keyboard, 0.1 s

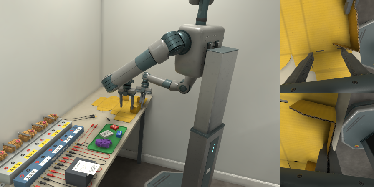R 65 836 1767, -13 91 -40, 96 0 -29, 3. L -51 801 1674, 3 99 10, 96 0 -29, 80. Base. Camera 860, 3 38 93, 100 -7 0

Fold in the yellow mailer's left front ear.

R> x3 L> d9 w4 x1
